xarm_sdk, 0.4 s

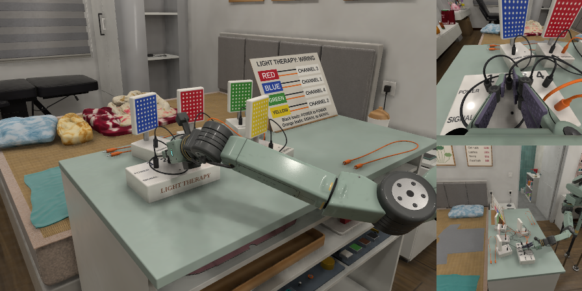R 879 496 925, 90 -11 -41, -11 -99 2, 13. Base. Camera 135 907 1272, 74 -57 -36, -61 -80 1
arm.set_servo_cartesian([879.2, 496.0, 924.7, 177.1, -65.6, -3.7])
arm.set_gripper_position(90)
base.move(0.0, 0.0, 0.0)

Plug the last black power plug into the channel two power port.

arm.set_servo_cartesian([881.0, 496.9, 908.7, 177.0, -64.0, -3.4])
arm.set_gripper_position(0)
